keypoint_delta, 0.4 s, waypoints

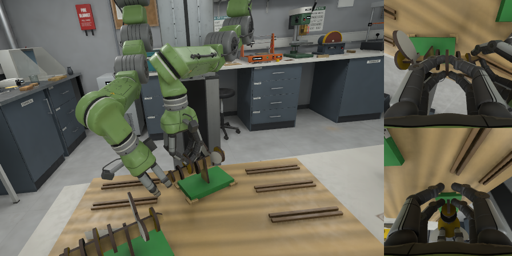R -114 364 486, 35 91 21, -48 -1 88, 12, tips 19 -14 147, 18 14 147, -18 14 147, -18 -14 147. L -42 308 527, 6 100 4, -89 7 -46, 0, tips 18 5 146, 18 -10 146, -18 -8 146, -18 7 145. Base. Camera 442, -3 39 92, 100 8 0

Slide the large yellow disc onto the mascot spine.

R500500500495500510506501489t500508500i500491500m500493500r500507500 L501500500t500474483i500535477m500536476r500466477 B500500500
